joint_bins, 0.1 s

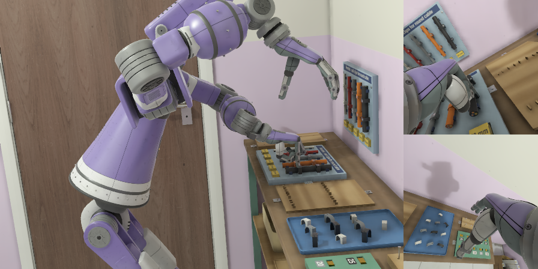R joints 41 112 9 110 97 -76 39, 422 -414 360, 0 0 -100, 96 -29 0, 96, tips 15 -12 123, 21 106 124, 4 106 125, -13 107 122. L joints 83 44 -89 129 2 -81 93, 479 75 34, 33 -9 -94, -94 -1 -33, 0, tips 21 -44 80, 18 -46 124, 7 -43 74, -10 -40 66. Torso joints 442. Base. Camera 154 -1756 626, 1 97 -25, 100 -3 -8

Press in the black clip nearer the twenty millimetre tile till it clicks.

127 128 129 128 128 129 128 255 128 128 128 128 128 128 128 128 128 128 128 128 126 127 127 125 126 130 129 0 128 128 128 128 128 128 128 128 128 128 128 128 128 128 128 128
